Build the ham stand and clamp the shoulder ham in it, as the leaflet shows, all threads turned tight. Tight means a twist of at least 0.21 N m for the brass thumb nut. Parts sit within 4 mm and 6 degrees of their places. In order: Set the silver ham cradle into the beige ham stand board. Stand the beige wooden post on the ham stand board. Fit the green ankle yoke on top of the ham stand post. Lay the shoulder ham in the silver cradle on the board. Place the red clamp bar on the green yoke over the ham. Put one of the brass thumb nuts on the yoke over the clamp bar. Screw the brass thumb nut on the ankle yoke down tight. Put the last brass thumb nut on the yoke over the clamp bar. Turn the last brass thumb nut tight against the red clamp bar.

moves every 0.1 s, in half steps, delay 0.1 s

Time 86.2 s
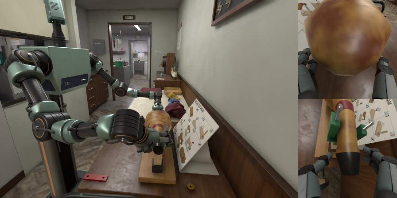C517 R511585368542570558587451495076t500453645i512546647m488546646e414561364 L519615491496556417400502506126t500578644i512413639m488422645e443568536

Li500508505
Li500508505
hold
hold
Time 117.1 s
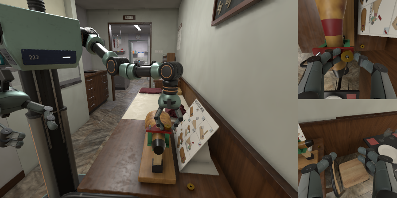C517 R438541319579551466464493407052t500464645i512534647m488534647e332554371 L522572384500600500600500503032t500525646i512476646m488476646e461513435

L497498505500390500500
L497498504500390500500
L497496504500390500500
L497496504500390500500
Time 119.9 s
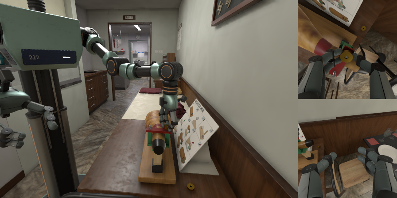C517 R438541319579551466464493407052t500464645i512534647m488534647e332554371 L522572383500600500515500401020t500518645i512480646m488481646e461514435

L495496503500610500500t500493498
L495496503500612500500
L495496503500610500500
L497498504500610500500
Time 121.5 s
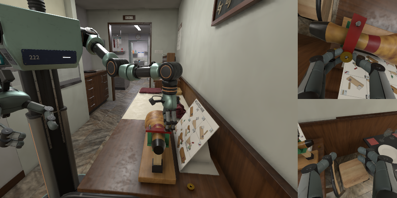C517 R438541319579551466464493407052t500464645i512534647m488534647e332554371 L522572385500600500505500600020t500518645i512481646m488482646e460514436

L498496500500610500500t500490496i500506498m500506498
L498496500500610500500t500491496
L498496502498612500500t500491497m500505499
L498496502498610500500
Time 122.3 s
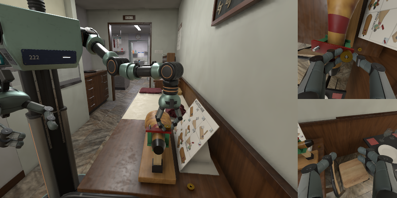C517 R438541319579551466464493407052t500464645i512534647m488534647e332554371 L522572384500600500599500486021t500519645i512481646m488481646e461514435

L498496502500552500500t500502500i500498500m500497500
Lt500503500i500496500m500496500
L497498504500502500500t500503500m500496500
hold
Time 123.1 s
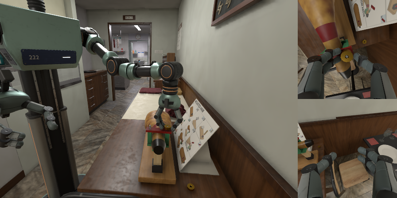C517 R438541319579551466464493407052t500464645i512534647m488534647e332554371 L522571384500600500593500464031t500524646i512476647m488476646e461513435

L499498506500392500500t500501500
L499498504500390500500
L497496504500390500500
L495498503500390500500
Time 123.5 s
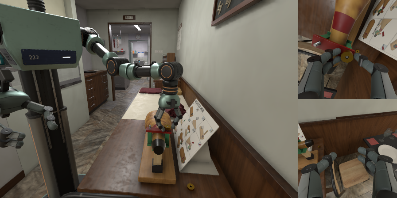C517 R438541319579551466464493407052t500464645i512534647m488534647e332554371 L522571384500600500590500543032t500525646i512476647m488476646e461514436

L495498503500390500500
L497498504500390500500
L497498504500390500500
L495498503500390500500
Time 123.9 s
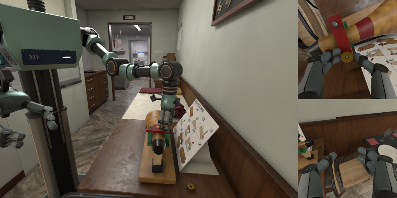C517 R438541319579551466464493407052t500464645i512534647m488534647e332554371 L522572384500600500529500596032t500526646i512476647m488476646e461514436

L495496503500390500500
L495496503500390500500
L496498501500388500500
L496498501500392500500
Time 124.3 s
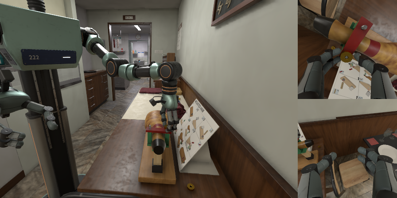C517 R438541319579551466464493407052t500464645i512534647m488534647e332554371 L522571384500600500448500585032t500526646i512476647m488476646e460515436

L498498502500390500500
L498498502500390500500
L498498500500388500500
L498496500500390500500
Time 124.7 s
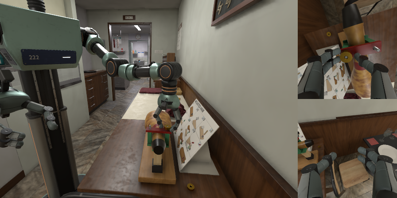C517 R438541319579551466464493407052t500464645i512534647m488534647e332554371 L521572384500600500402500519032t500526646i512476647m488476646e460514435

L498496500500388500500
L498498502500390500500
L498498502500390500500
L500498502500388498500
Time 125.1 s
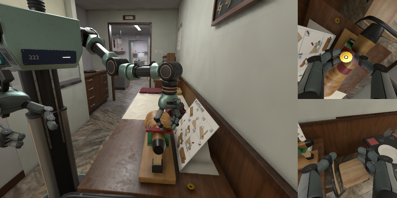C517 R438541319579551466464493407052t500464645i512534647m488534647e332554371 L521571384499600500420500440032t500526646i512476647m488476646e461514435

L500498502500390498500
L498498502500392500500t500495500i500505500m500505500
L500498502500390500500
L502496502500390500500t500495500i500505500
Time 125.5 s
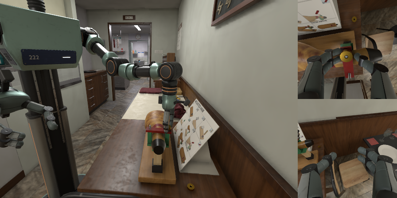C517 R438541319579551466464493407052t500464645i512534647m488534647e332554371 L522572383500600500491500400029t500524646i512478647m488478646e461513435

L499498504500390500500i500502500m500501500
L497498504498422500500t500494498i500504499m500504499
L495498503500508500500t500490496i500508497m500508497
L496498501500580500500t500489496i500509497m500508497
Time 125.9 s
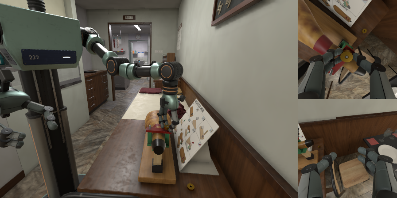C517 R438541319579551466464493407052t500464645i512534647m488534647e332554371 L522572384500600500550500413022t500520645i512480647m488481646e461513435

L496496501500608500500t500491497i500507498m500506498
L495496503498610500500t500492498
L495496503498612500500i500507498
L495496503500608498500
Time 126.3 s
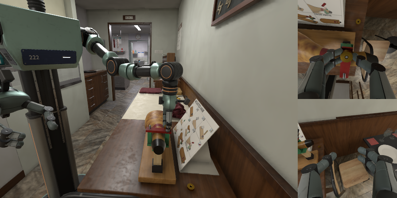C517 R438541319579551466464493407052t500464645i512534647m488534647e332554371 L522572384500600500474500404020t500519645i512481646m488482646e461514435

L495496503500610498500
L495496503500612500500
L495496503500612500500t500494498i500506498m500505499
L497496504500612500500m500504499
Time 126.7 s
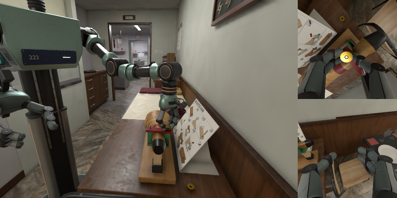C517 R438541319579551466464493407052t500464645i512534647m488534647e332554371 L521572384500600500411500454020t500519645i512481646m488482646e460515435

L497496504500612500500t500495498
L497496504500612500500i500505499
L497496504500612500500
L497496504500610500500
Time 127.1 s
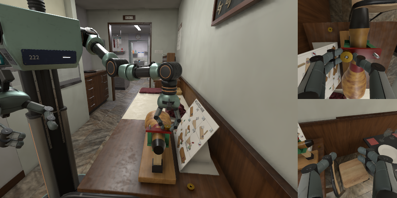C517 R438541319579551466464493407052t500464645i512534647m488534647e332554371 L521572384500600500407500536021t500519645i512481646m488481646e460515436

L497496504500610500500
L499496504500610500500t500495498m500504499
L500496502500612500500
L498496502500612500500
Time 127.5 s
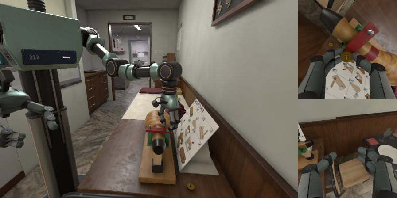C517 R438541319579551466464493407052t500464645i512534647m488534647e332554371 L522572384500600500464500593021t500519645i512481647m488481646e460514436

L498496502500610500500
L500496502500610500500
L500496502500612500500
L498496502500612500500
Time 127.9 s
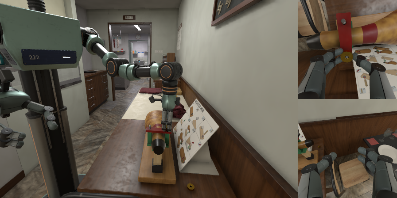C517 R438541319579551466464493407052t500464645i512534647m488534647e332554371 L522572384500600500544500590021t500519645i512481647m488482646e461514436

L498496502500612500500
L498496502500610500500
L498496502498610500500
L498496502498610500500t500497499i500503499m500502499
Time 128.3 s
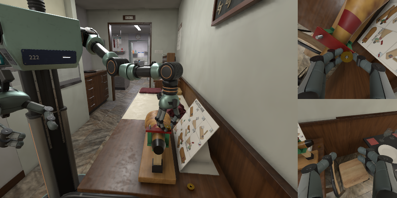C517 R438541319579551466464493407052t500464645i512534647m488534647e332554371 L522572384500600500596500526021t500519645i512481647m488482646e461514435

L498496502500610500500t500499500i500501500m500501500
L496496501500592500500t500501500i500499500m500499500
L496496501500550500500t500502500i500497500m500497500
Lt500504500i500496500m500496500
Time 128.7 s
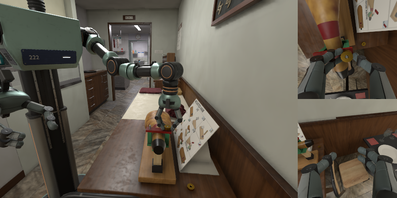C517 R438541319579551466464493407052t500464645i512534647m488534647e332554371 L522571384500600500590500456023t500521646i512480647m488481646e461513435

Lt500504500i500496500m500496500
hold
Lm500498500
L499498504500472500500
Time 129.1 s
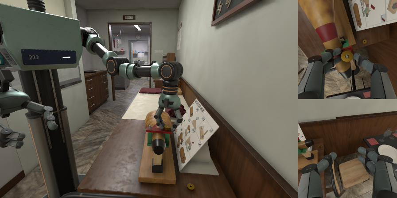C517 R438541319579551466464493407052t500464645i512534647m488534647e332554371 L522571384500600500589500454031t500525646i512476647m488477646e461513435

L499498504500426500500m500499500
L499498504500398498500m500499500
L497498505500392500500
L495498505500390500500
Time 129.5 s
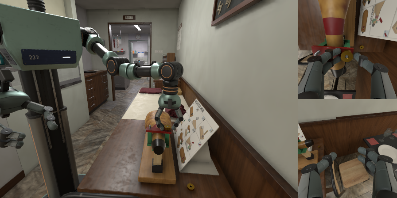C517 R438541319579551466464493407052t500464645i512534647m488534647e332554371 L522572384500600500600500508032t500525646i512476647m488476646e461513435

L497496504500386500500
L497496504500388500500
L497498504500388500500
L497498504500390500500
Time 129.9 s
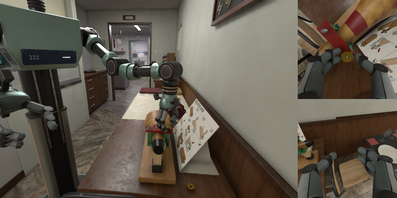C517 R438541319579551466464493407052t500464645i512534647m488534647e332554371 L522571384500600500560500580032t500525646i512476647m488476646e461514436

L495498503500390500500
L495498503500388500500
L495498503500388500500
L496496501500392500500
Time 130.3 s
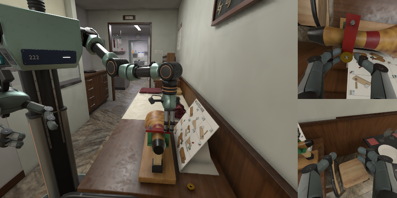C517 R438541319579551466464493407052t500464645i512534647m488534647e332554371 L522572384500600500481500598032t500525646i512476647m488476646e460515436

L496498501500388500500
L498498502500388500500
L498498502500390500500
L498496502500388500500
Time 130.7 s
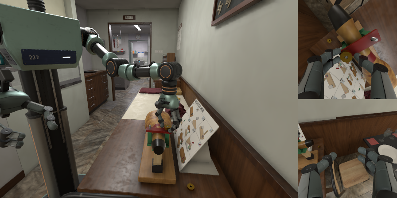C517 R438541319579551466464493407052t500464645i512534647m488534647e332554371 L521572384500600500414500552032t500525646i512476647m488476646e460514435

L498496502500390500500
L498498500500390500500
L498498500500390498500
L498498502500388498500
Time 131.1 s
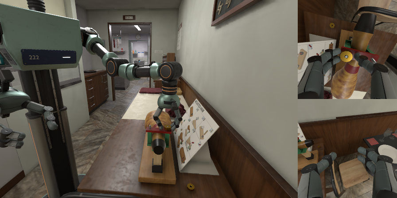C517 R438541319579551466464493407052t500464645i512534647m488534647e332554371 L521572384499600500404500472032t500525646i512476647m488476646e460514435

L498498502500388500500
L498498502498390500500
L500496502500388500500t500499500i500502500m500501500
L500498502500388500500t500494500i500506500m500505500
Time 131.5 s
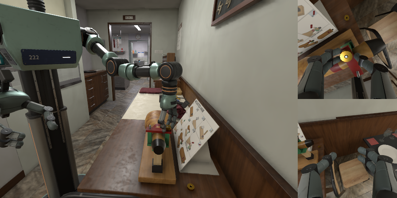C517 R438541319579551466464493407052t500464645i512534647m488534647e332554371 L521572384500600500457500410032t500525646i512476647m488476646e460514435

L500496502500390500500
L499498504500390500500m500505500
L499498504500392500500t500498499i500502499m500501500
L498498502500446500500t500494498i500505498m500503499
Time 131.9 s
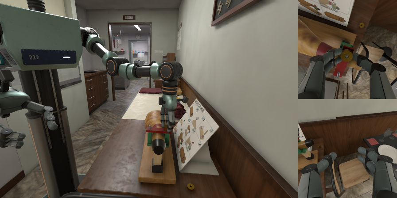C517 R438541319579551466464493407052t500464645i512534647m488534647e332554371 L522571384500600500537500407023t500521646i512481647m488480647e461513435

L496498501500536500500t500490496i500508497m500506498
L496498501500594500500t500493497i500505498m500504498
L496496501500608500500i500506498
L495496503498612500500
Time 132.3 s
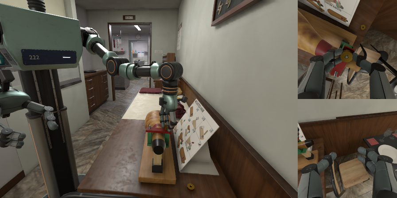C517 R438541319579551466464493407052t500464645i512534647m488534647e332554371 L522572383500600500509500400020t500519645i512481646m488481646e461513435

L495496503498612500500t500492498i500508498m500505499
L495496503500610500500
L495496503500610500500
L495496503500610500500
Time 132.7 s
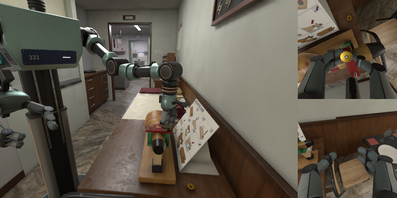C517 R438541319579551466464493407052t500464645i512534647m488534647e332554371 L522572384500600500432500426020t500519645i512481647m488481646e460514435

L495496503498612500500
L497496504498610500500t500494498i500507498
L497496504500610500500t500495498i500506498m500504499
L497496504500610500500t500496498
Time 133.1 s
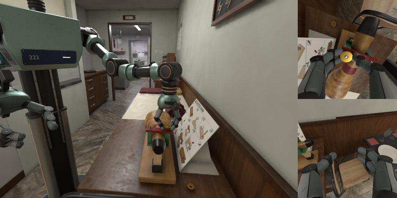C517 R438541320579551466464493407052t500464645i512534647m488534647e332554371 L521572384500600500400500501020t500519645i512481647m488481646e460514435

L497496504500612500500i500505498m500503499
L497496504500610500500i500505499
L497496504500610500500
L497496504498612500500t500493497i500506498m500505498
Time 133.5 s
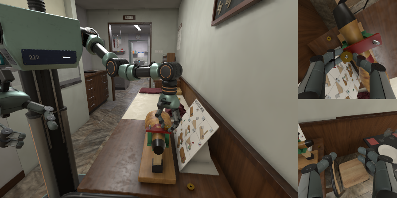C517 R438541319579551466464493407052t500464645i512534647m488534647e332554371 L522572384500600500434500575021t500519645i512481647m488481646e460514436

L499496504498610500500i500507498
L500496502500610500500t500492498
L500496502500610498500i500507498m500505499
L498496502500612498500
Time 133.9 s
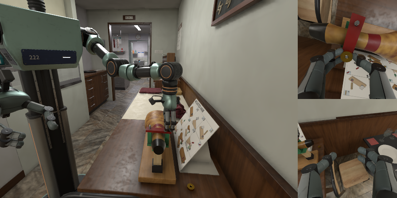C517 R438541319579551466464493407052t500464645i512534647m488534647e332554371 L522572384500600500511500599020t500519645i512482647m488482646e460514436

L498496502500612500500t500492497
L498496502500612500500t500493497i500506498
L498496502500610500500t500494498i500505499m500503499
L498496502500612500500t500495498
